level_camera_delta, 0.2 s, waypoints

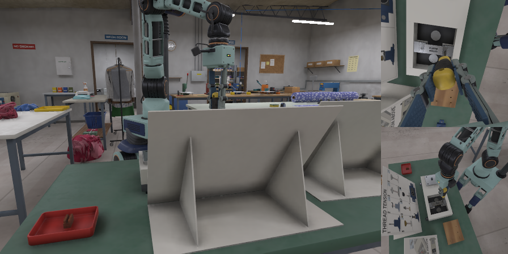R 91 75 792, 0 100 -1, -60 0 80, 30. Base. Camera 318, 0 20 98, 100 0 0

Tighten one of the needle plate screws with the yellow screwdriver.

R499503501500561500471 B500500500
